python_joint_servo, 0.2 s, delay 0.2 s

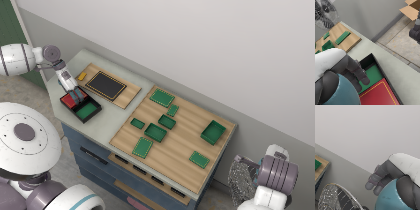R joints 46 95 18 103 94 -88 14, 565 -591 1317, 0 0 -100, 100 0 0, 76, tips 22 10 153, 30 107 155, 6 106 155. L joints 104 81 -84 109 121 -70 -78, 557 389 924, 4 -1 -100, 12 99 0, 71, tips 20 -12 153, 30 -106 154, 6 -101 155. Torso joints 429. Base. Camera 6 -549 2267, 47 33 -81, 61 -79 3
right.servo_j([0.795, 1.653, 0.318, 1.798, 1.640, -1.529, 0.252])
right.gripper.move(0.076)
right.move_thumb(0.022, 0.010, 0.153)
right.move_index(0.030, 0.107, 0.155)
right.move_middle(0.006, 0.106, 0.155)
left.servo_j([1.807, 1.415, -1.470, 1.904, 2.114, -1.216, -1.364])
left.gripper.move(0.071)
left.move_thumb(0.020, -0.012, 0.153)
left.move_index(0.030, -0.106, 0.154)
left.move_middle(0.006, -0.101, 0.155)
torso.move(0.429)
base.move(0.000, 0.000, 0.000)

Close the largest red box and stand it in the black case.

right.servo_j([0.794, 1.652, 0.317, 1.799, 1.639, -1.528, 0.253])
right.move_index(0.030, 0.106, 0.155)
right.move_middle(0.006, 0.106, 0.154)
left.servo_j([1.840, 1.408, -1.470, 1.885, 2.128, -1.256, -1.353])
left.move_thumb(0.021, -0.012, 0.153)
torso.move(0.430)
